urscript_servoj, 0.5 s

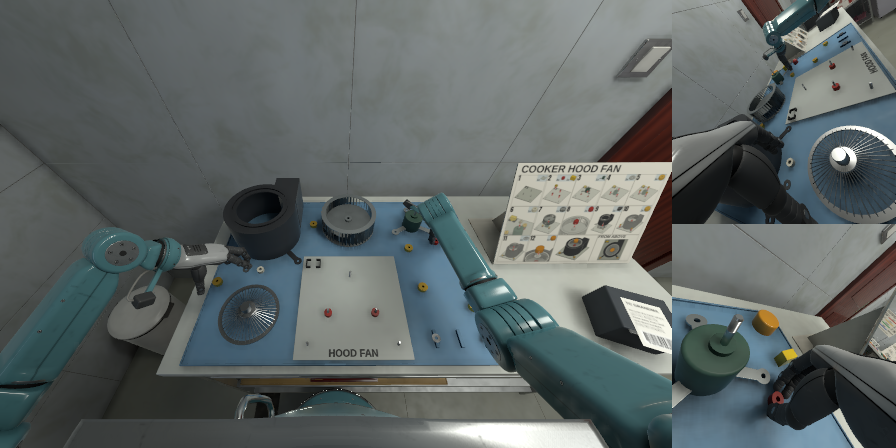R joints 38 12 -19 68 -16 -86 74, 574 -327 824, 0 0 -100, 46 -89 0, 17, tips 15 31 125, 24 63 125, 6 63 125. L joints 6 43 -3 117 64 -76 -29, 398 274 903, 0 0 -100, -62 78 0, 96, tips 15 12 123, 21 -106 124, 4 -106 125. Torso joints 351. Base. Head 0 49. Camera 132 0 1404, 66 0 -75, 0 -100 0
servoj([0.6650, 0.2025, -0.3258, 1.1841, -0.2781, -1.5064, 1.2992]) # right
rq_move(210) # right
set_thumb([0.015, 0.031, 0.125]) # right
set_index([0.024, 0.063, 0.125]) # right
set_middle([0.006, 0.063, 0.125]) # right
servoj([0.1090, 0.7418, -0.0477, 2.0467, 1.1155, -1.3338, -0.5138]) # left
rq_move(0) # left
set_thumb([0.015, 0.012, 0.123]) # left
set_index([0.021, -0.106, 0.124]) # left
set_middle([0.004, -0.106, 0.125]) # left
set_torso([0.351])
set_base([0.000, 0.000, 0.0000])
set_head([-0.0001, 0.8505])

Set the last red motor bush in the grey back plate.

servoj([0.6644, 0.2009, -0.3263, 1.1739, -0.2793, -1.4967, 1.3030]) # right
rq_move(255) # right
set_thumb([0.016, 0.043, 0.121]) # right
set_index([0.023, 0.056, 0.124]) # right
set_middle([0.006, 0.056, 0.123]) # right
set_head([-0.0028, 0.8524])
